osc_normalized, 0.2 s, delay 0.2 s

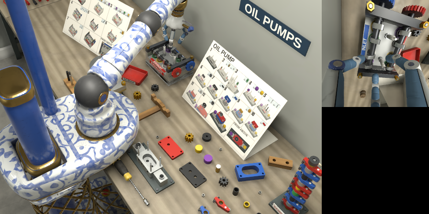R 598 311 135, -13 -1 -99, -95 27 12, 55, tips 0 -36 146, 31 18 147, -31 18 146. Base. Camera -211 -837 1236, 36 56 -74, 84 -54 1

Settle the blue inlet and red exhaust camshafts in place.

[0.000, 0.000, -0.016, 0.012, 0.000, 0.106, 0.22, 0.000, 0.000, 0.000, 0.000, 0.000, 0.000, 0.000, 0.000, 0.000, 0.000, 0.000, 0.000]
